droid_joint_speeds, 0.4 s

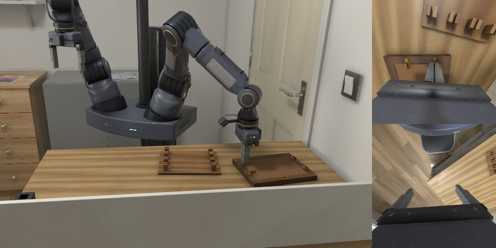R joints -28 14 9 92 -18 88 40, 369 -78 308, 0 0 -100, 0 100 0, 110. L joints 9 41 -72 98 42 51 32, 278 569 33, 0 1 -100, -84 -54 -1, 2. Torso joints 523. Base. Camera 1299 786 547, -86 -37 -35, -40 92 2

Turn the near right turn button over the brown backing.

[0.00, 0.00, 0.00, 0.00, 0.00, 0.00, 0.00, 0.00, -0.02, 0.01, -0.05, 0.01, 0.03, 0.03, 0.16, 1.00, 0.000, 0.000, 0.000, 0.000]
